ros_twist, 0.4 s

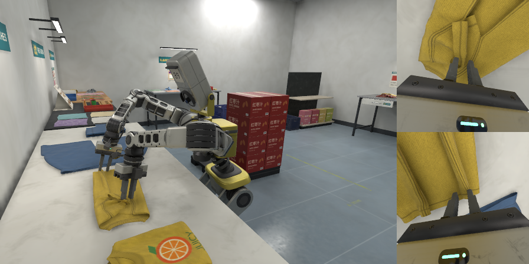R 504 -65 830, 30 1 -95, 95 4 30, 22. L 426 229 834, 22 13 -97, -84 -47 -26, 22. Base. Camera 472 1026 1295, -36 -89 -27, -93 37 1

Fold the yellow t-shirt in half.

right_twist: {linear: {x: -0.041, y: -0.001, z: -0.005}, angular: {x: -0.01, y: 0.34, z: 0.00}}
right_gripper: {position: 0.022}
left_twist: {linear: {x: -0.050, y: -0.032, z: -0.001}, angular: {x: -0.14, y: 0.24, z: 0.00}}
left_gripper: {position: 0.022}
cmd_vel: {linear: {x: 0.000, y: 0.000}, angular: {z: 0.000}}
